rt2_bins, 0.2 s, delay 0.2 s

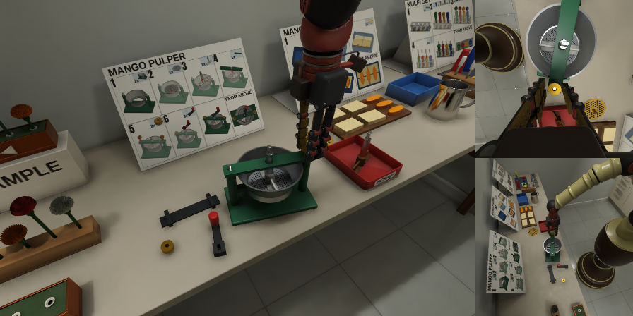R 613 -112 153, 1 0 -100, 100 3 1, 34. Base. Camera 256 168 506, 72 -24 -65, -37 -93 -7

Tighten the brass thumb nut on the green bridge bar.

0 128 128 128 128 128 129 211 128 128 128
